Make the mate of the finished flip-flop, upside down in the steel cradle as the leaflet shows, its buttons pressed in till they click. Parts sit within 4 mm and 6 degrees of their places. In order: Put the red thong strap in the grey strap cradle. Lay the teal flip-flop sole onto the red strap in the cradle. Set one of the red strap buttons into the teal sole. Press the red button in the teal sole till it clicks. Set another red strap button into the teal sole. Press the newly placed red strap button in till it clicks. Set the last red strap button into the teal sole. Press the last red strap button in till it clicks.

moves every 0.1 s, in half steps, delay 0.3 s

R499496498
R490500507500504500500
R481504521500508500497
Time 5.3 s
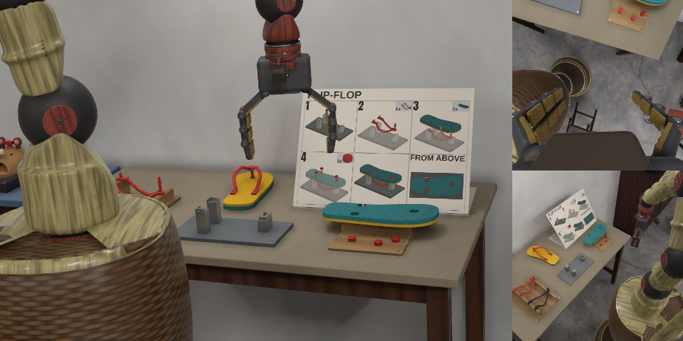C518 R507610623500600500600500493132e430473600

R466510542500516500500
R453514564500524500500
R442518577502528499496
R439520582503528500496
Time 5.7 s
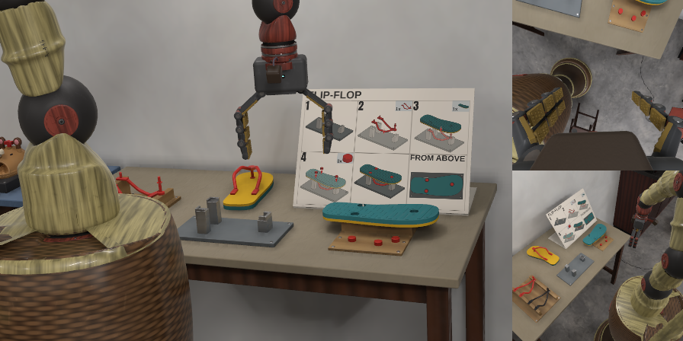C518 R503611628500600500599500486131e429473601

R438520585503530500500
R439520586503532500500
R438520585503532500500
R438520585504530502496
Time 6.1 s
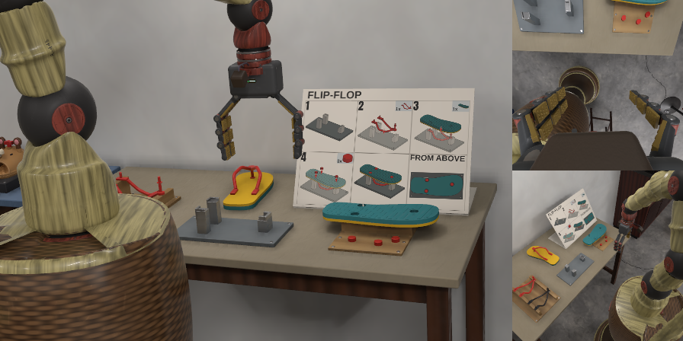C518 R489617649501600499592498461125e428474605

R437520586504530502500
R437520586504532502497
R438520585504532502500
R439520586504530502500
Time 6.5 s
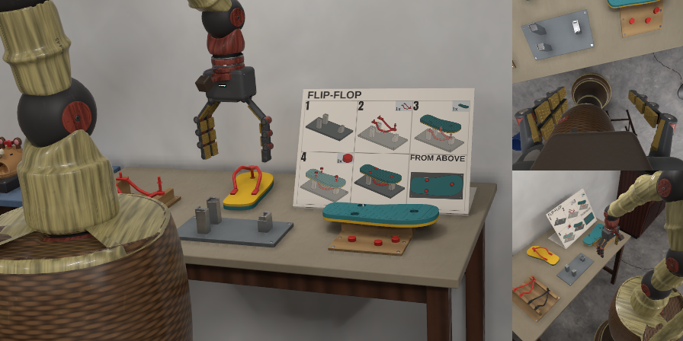C518 R476622668501600499580498440120e429476613

R439522586503530500500
R439522586503532500496
R437520586504532502500
R438520585504530502496
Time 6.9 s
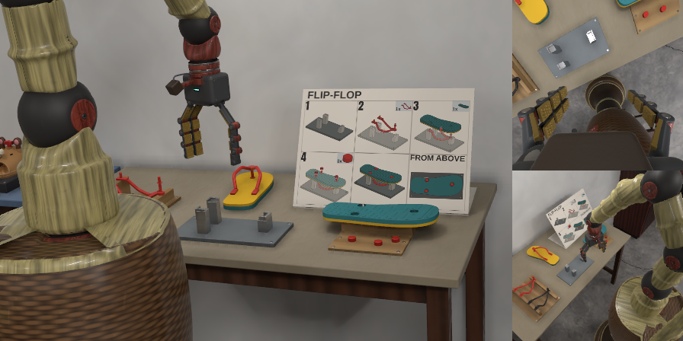C518 R464627684502600499566498425119e429479625

R439520586504530502500
R439520586504532502500
R439520586504532502500
R439520586501532502496
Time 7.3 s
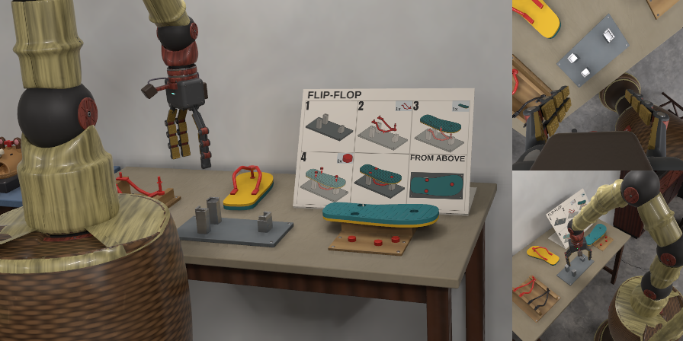C518 R449632706501600499544499410112e427484638

R439520586501530502500
R439522586504530502497
R439522586504532502500
R442520587503532500500
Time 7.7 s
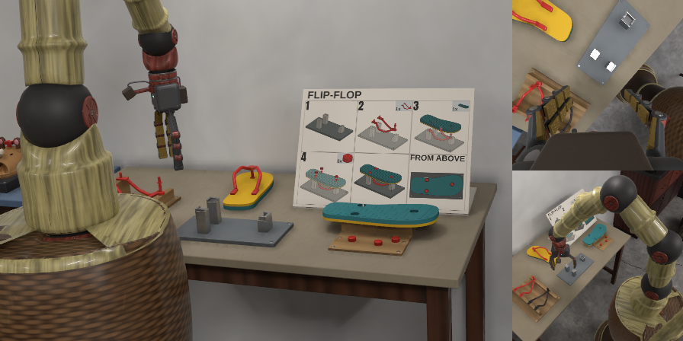C518 R437637723501600498524498403108e423491653

R442524587503532500500
R443530584503532500500
R444536583503532500500
R445544580504532502497
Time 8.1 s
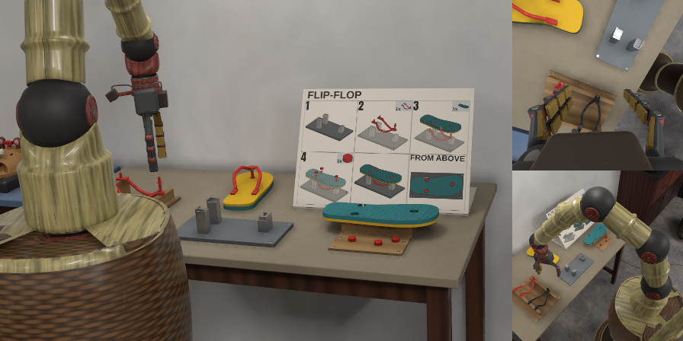C518 R422644744501600499496499400106e417501667

R450548574504530502500
R457550566503528500500
R466544552503524500500
R477532537504516502500
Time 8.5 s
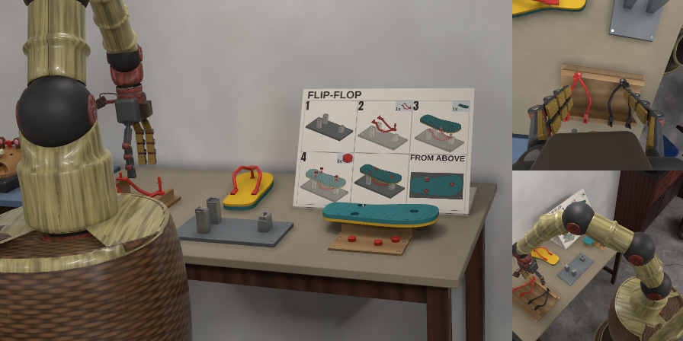C518 R411652759501600498476499403106e412514680

R489516518504508502500
R498502504503504500500
hold
hold
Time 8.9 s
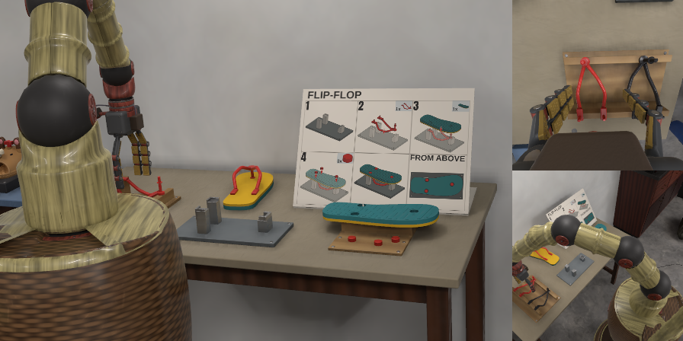C518 R405661768500600499463499407103e409523687

hold
hold
hold
hold
hold
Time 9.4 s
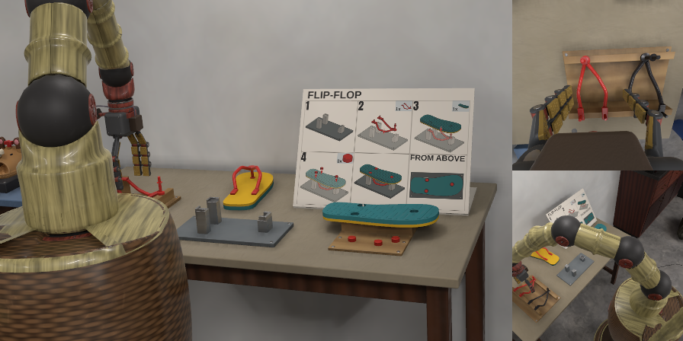C518 R405660768500600499463500407103e409524687

hold
R503494498
R505492496
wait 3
R492500513
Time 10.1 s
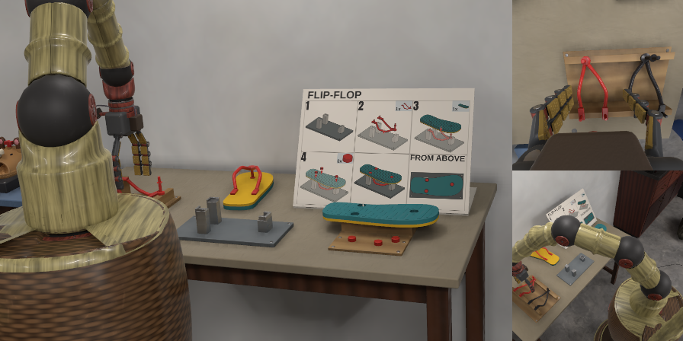C518 R406660768500600500463500407103e409523687

R486508528
R489530523
R497550510503500500473
R502550499
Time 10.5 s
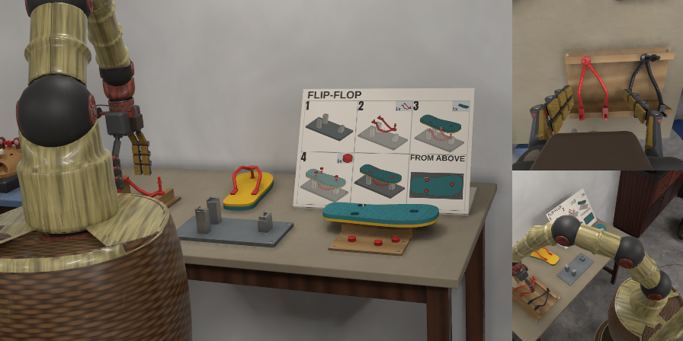C518 R405660770500600500463500407103e408526689

R502534496
R502514496
hold
R500496497
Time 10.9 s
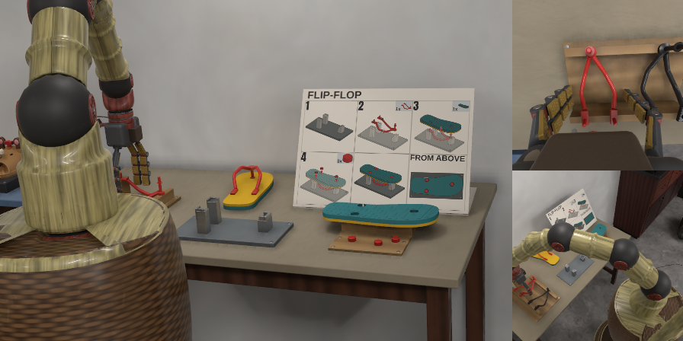C518 R404671772500600500463500407099e408533692

R500498497500500500489
hold
hold
hold
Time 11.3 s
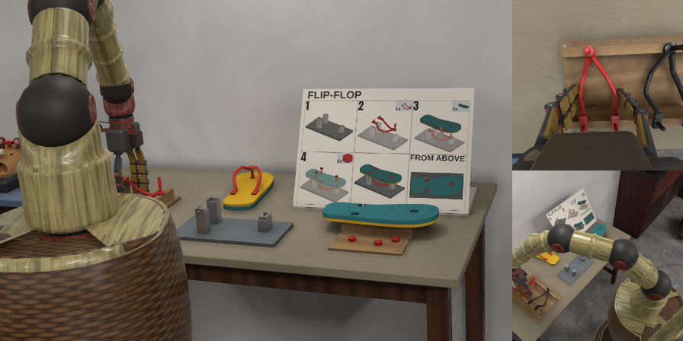C518 R404672772500600501463501407077e407533692

hold
hold
R503478498
R503456498
R506426495
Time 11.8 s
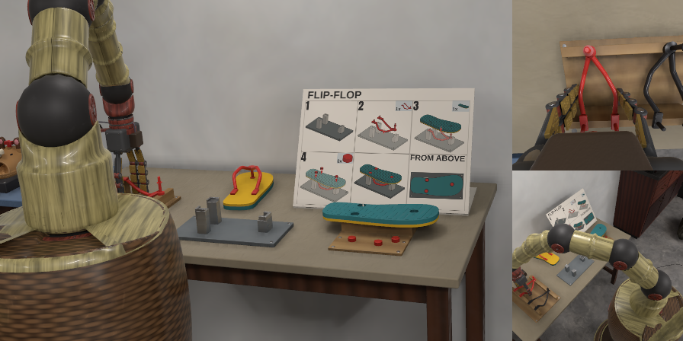C518 R403671772500600500463500407076e407533692

R514412485
R537422466
R561448441
R576474427
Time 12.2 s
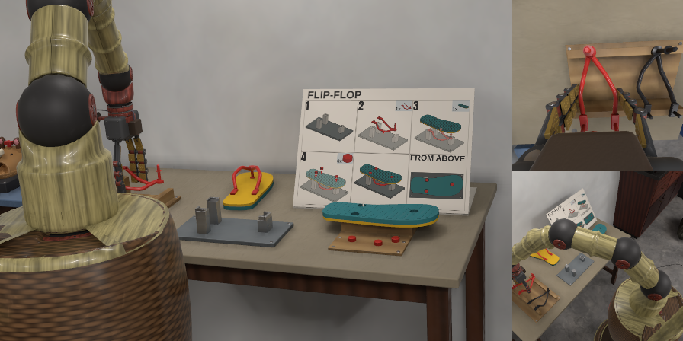C518 R405658771500600501463501407076e408523687

R582490425
R581498424
R579498422
R579496422
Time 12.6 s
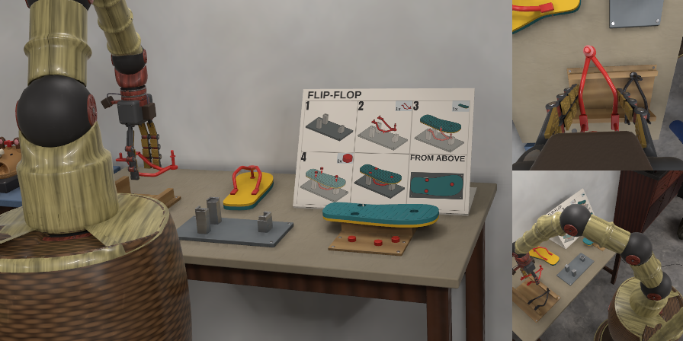C518 R422652755500600501463501407076e416512678

R579496422
R581496424
R581498424
R581498424
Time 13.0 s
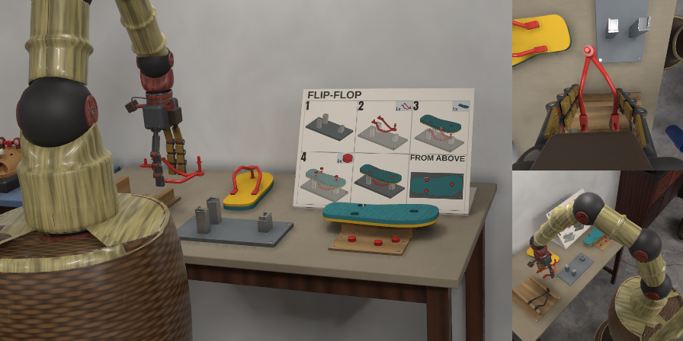C518 R439652739500600501463501407076e425505669

R579498422
R577500426
R571510431498500497500
R552534449
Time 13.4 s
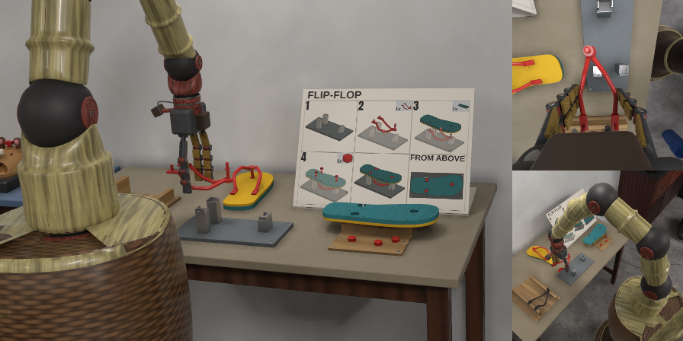C518 R455652724500600501463501407076e434501661

R530554470
R511556487
R502540496
R499516498
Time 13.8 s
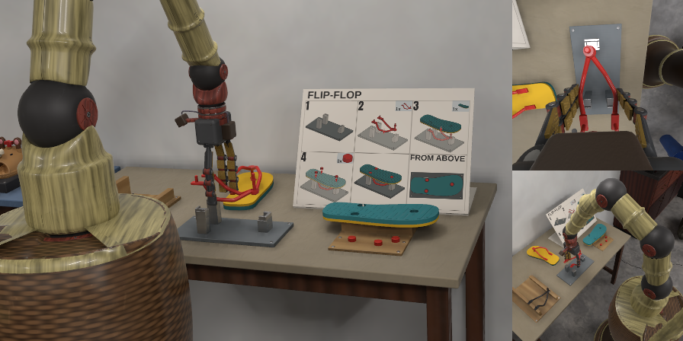C518 R467661713500600500463500407076e442504659

R498502497
hold
hold
hold
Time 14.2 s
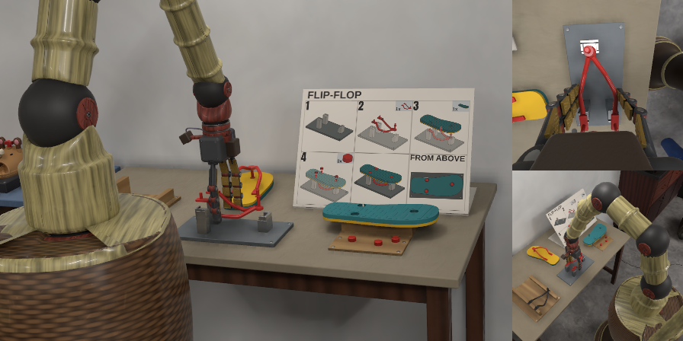C518 R468665713501600500463500407076e443507662

hold
R497498500
R494498499
hold
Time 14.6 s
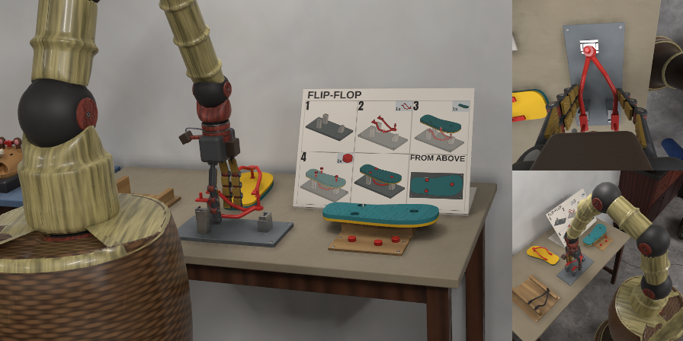C518 R468665713501600500463500407076e443507662

R499496498
hold
hold
R506498498501500502500
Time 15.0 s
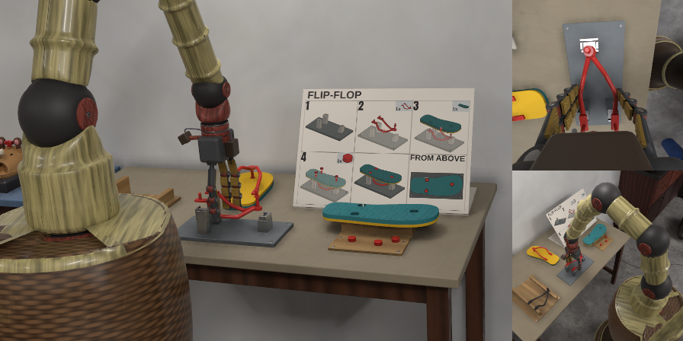C518 R467665713501600500463500407076e443507662

R512500496
R509504496
R502506499
R497508500502500499500
R497510500
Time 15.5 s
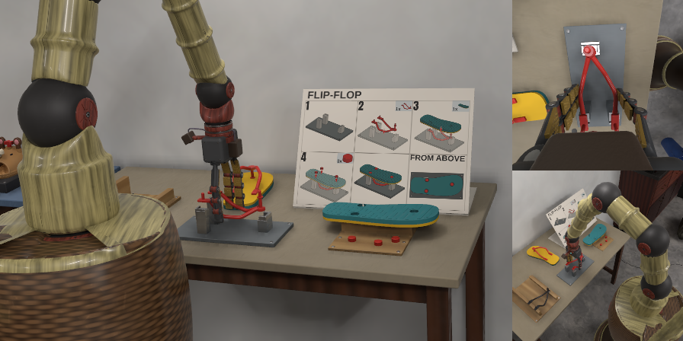C518 R469666713500600500463500407076e445508662

R498510497
R499508498
R499506498
R499502498
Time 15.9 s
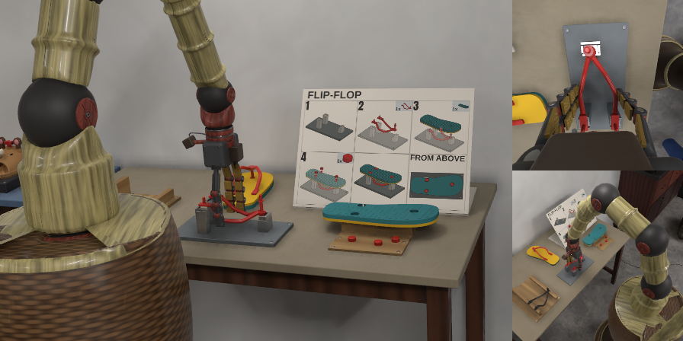C518 R469669713500600501463501407076e445510663

R499500498
hold
hold
R499498498500500500521
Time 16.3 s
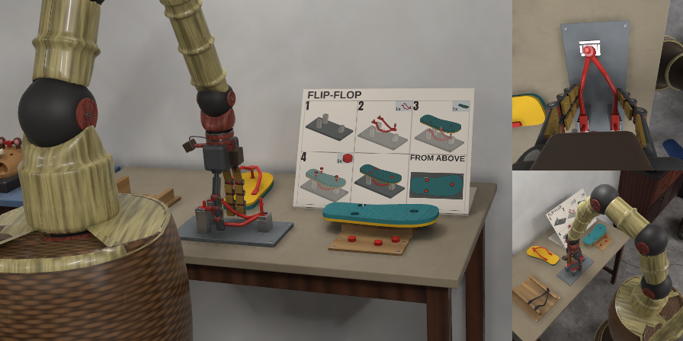C518 R469670713500600501463501407076e446511664

hold
hold
hold
hold
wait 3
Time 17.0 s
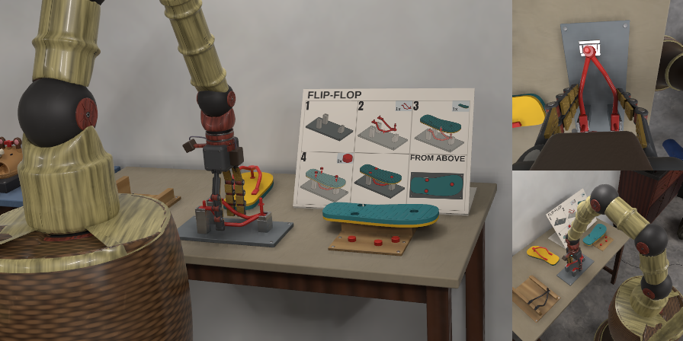C518 R469671713500600501463501407088e446511664

hold
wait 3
R499478498
R499456498
R503428498
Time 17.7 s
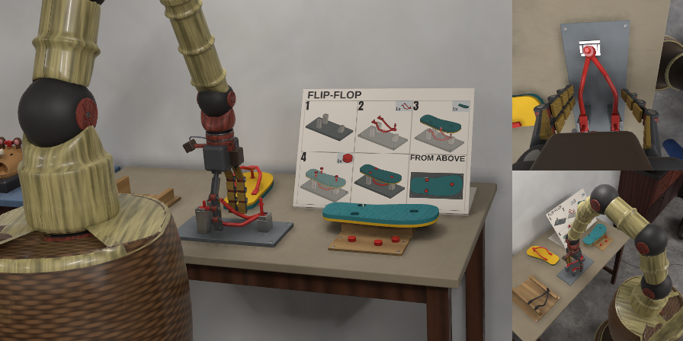C518 R469670713500600501463501407097e446511664

R512414493
R549426492
R582454487498500501503
R603480484
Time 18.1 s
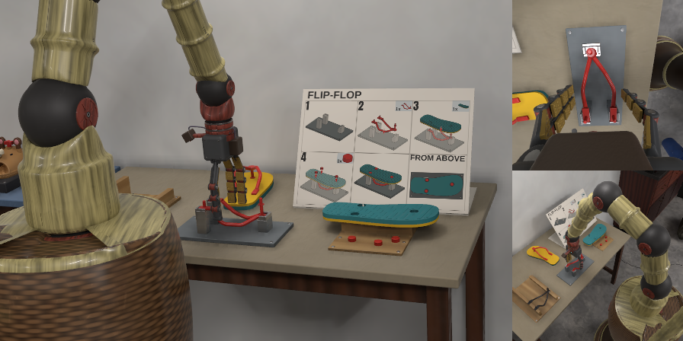C518 R470657713501600502463502407098e443502657

R608492485498498501505
R607498481
R607496481499500498503
R606496482500500497500
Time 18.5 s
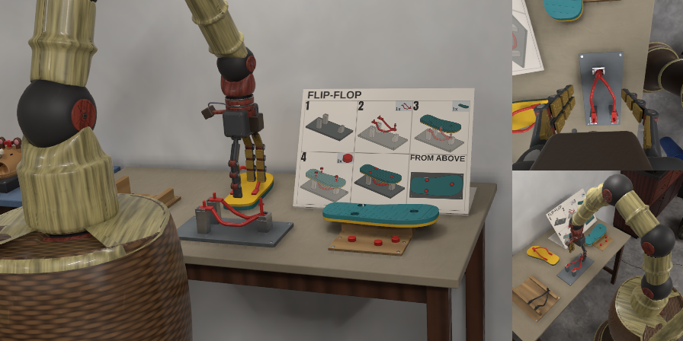C518 R488651710500600501463501407098e453502653

R604496483
R606496482
R606498482499498498503
R606498482
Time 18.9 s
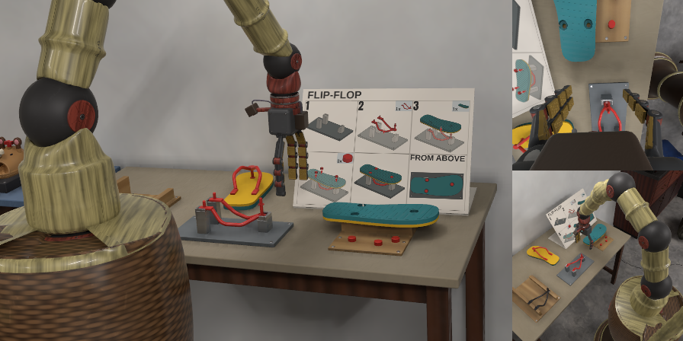C518 R512651707499600501464501407104e465507651

R601504483
R585526485
R563548488
R532550494
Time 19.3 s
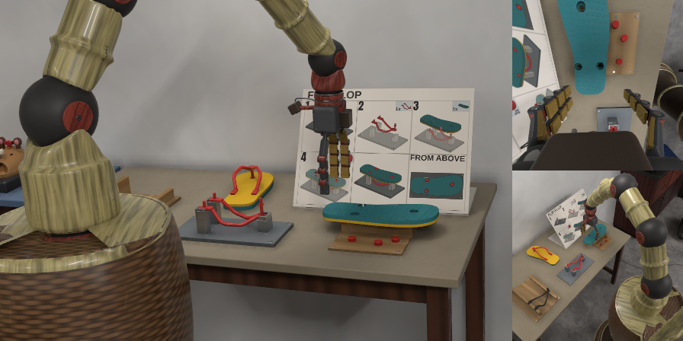C518 R538652703499600500465500406107e478515650

R508536497
R496516498
hold
hold
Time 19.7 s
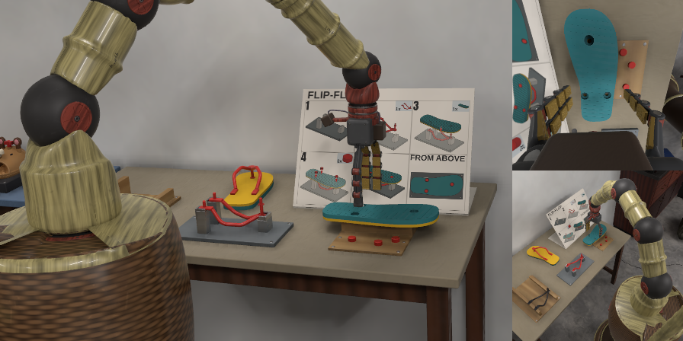C518 R548661702499600500465500406107e485525651

hold
R502510499
R503522498499498498474
R502526496
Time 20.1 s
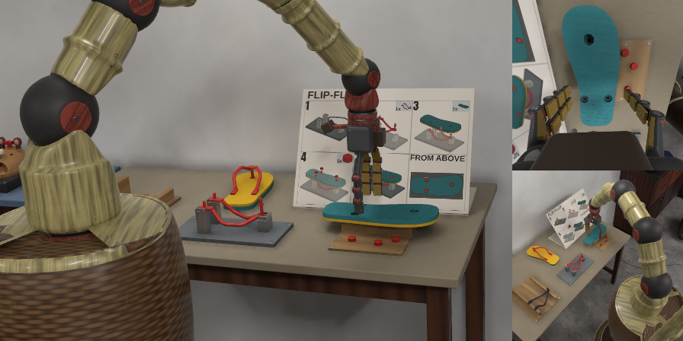C518 R547663702500600500465500406106e485525651

R500520497
R498508497
hold
hold
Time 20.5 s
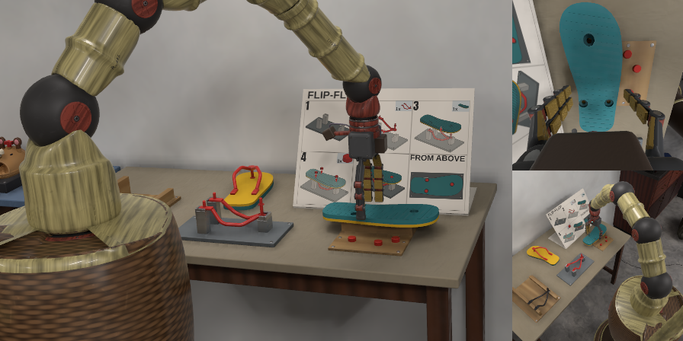C518 R548668702500600500465500406102e486529653

R499496498502500499490
R500496500502500499490
R499496498500500500490
hold
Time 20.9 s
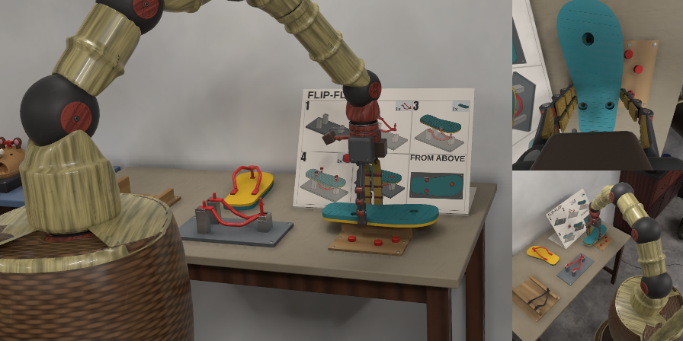C518 R548669702500600500465500406088e486529653

hold
hold
hold
hold
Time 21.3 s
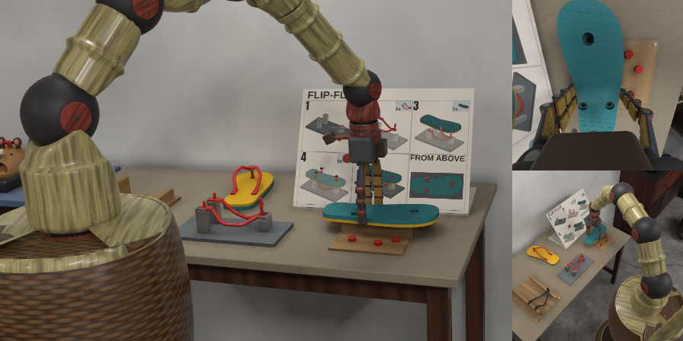C518 R548669702500600500465500406088e486529653

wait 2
R498476497
R496454498
R494424499
R483410500
R456414505
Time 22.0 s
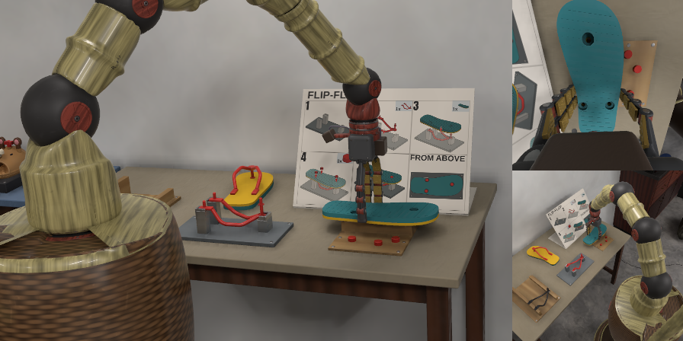C518 R548664702501600500465500406088e485526652

R424434508
R402462512
R395482515
R390496516
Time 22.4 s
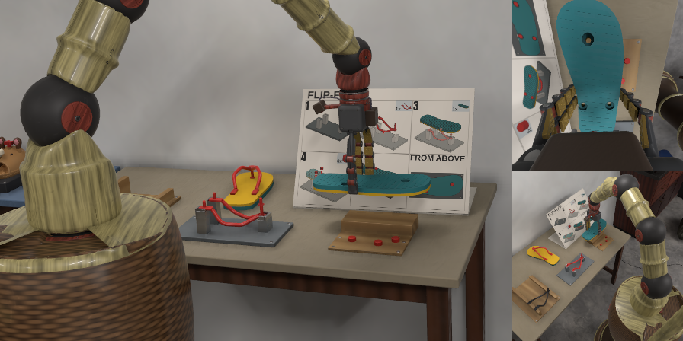C518 R537647703501600500465501406087e476512649

R390496516
R391496513
R391496513
R389496511
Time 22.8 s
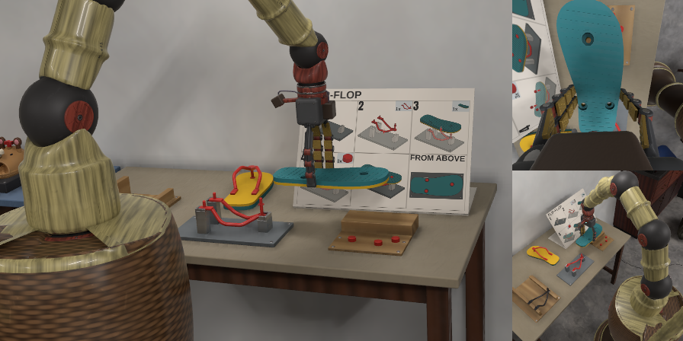C518 R516646706501600500465500406087e463505650

R391496513
R392498515
R392500515500500503500
R396502514
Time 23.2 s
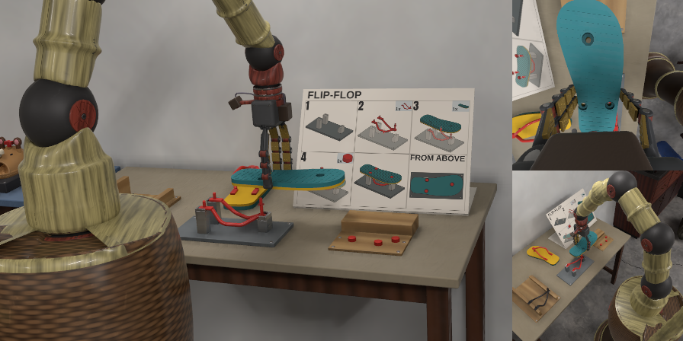C518 R492646709501600500465500406087e451499651

R407504511
R430504509
R455502506
R480498503
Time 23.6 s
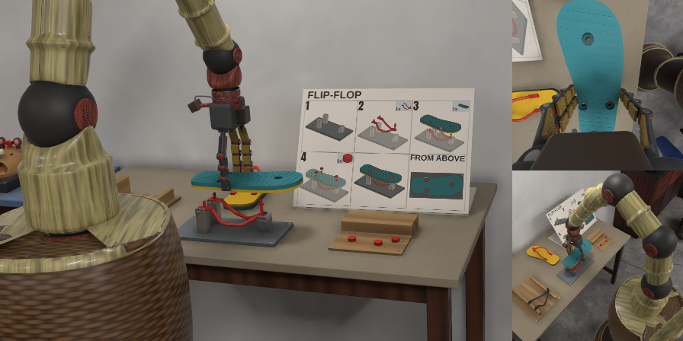C518 R470647713501600499465500406087e441497653

hold
hold
hold
hold
